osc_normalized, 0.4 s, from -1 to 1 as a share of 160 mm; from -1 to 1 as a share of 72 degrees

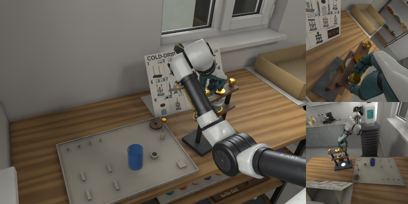R 569 -348 277, 1 0 -100, 15 -99 0, 21, tips 15 28 124, 24 64 125, 7 64 125, -10 42 56, -22 42 51. Base. Camera 11 274 825, 66 -45 -60, -54 -84 4

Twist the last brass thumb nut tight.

[0.007, -0.005, -0.001, 0.005, 0.002, 0.448, 0.36, -0.010, -0.091, 0.014, 0.003, 0.055, 0.006, 0.001, 0.067, 0.010, 0.000, 0.000, 0.000, 0.000, 0.000, 0.000, 0.000, 0.000, 0.000]
